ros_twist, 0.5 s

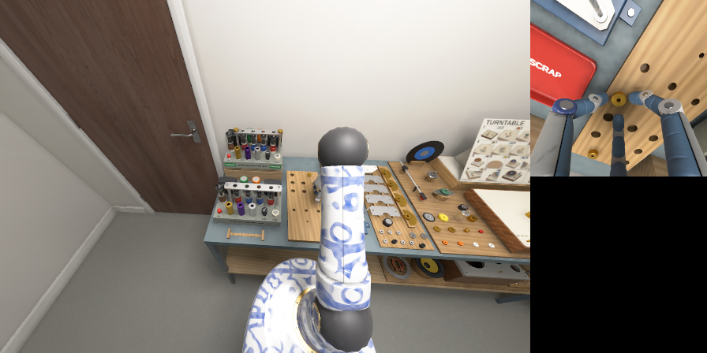R 534 -81 912, 0 0 -100, -2 100 0, 35, tips 0 -25 147, 22 12 146, -22 12 147. Base. Head 3 48. Camera 19 155 1613, 67 4 -74, 5 -100 0

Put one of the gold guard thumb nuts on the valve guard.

twist: {linear: {x: -0.001, y: 0.001, z: -0.037}, angular: {x: 0.00, y: 0.00, z: 0.00}}
gripper: {position: 0.035}
thumb: {thumb_x: 0.000, thumb_y: 0.000, thumb_z: 0.000}
index: {index_x: 0.000, index_y: 0.000, index_z: 0.000}
middle: {middle_x: 0.000, middle_y: 0.000, middle_z: 0.000}
cmd_vel: {linear: {x: 0.000, y: 0.000}, angular: {z: 0.000}}
head: {pan: 0.00, tilt: 0.00}
